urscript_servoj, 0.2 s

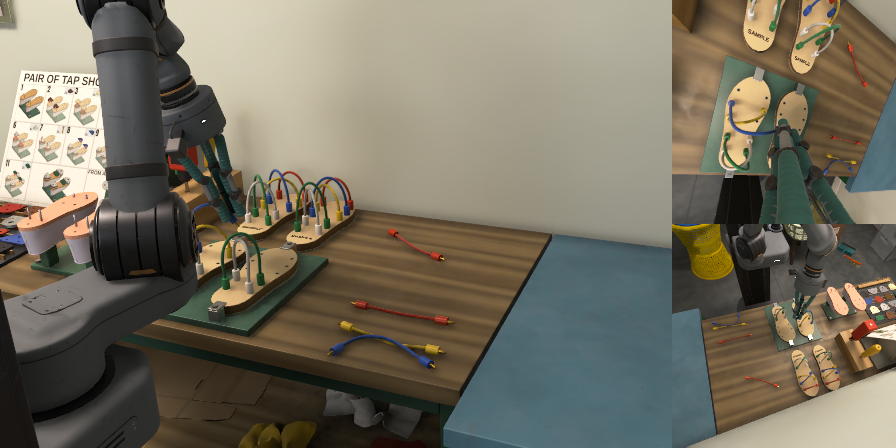R joints 14 -46 14 107 -38 64 -36, 552 72 125, 22 -20 -95, 85 -45 29, 13. Torso joints 651. Base. Camera -460 -629 598, 82 42 -39, 43 -90 -6
servoj([0.2523, -0.8048, 0.2479, 1.8733, -0.6586, 1.1232, -0.6309])
rq_move(229)
set_torso([0.651])
set_base([0.000, 0.000, 0.0000])

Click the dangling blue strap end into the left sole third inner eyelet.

servoj([0.4187, -0.8597, 0.1937, 1.9399, -0.3142, 0.9212, -0.7864])
rq_move(255)
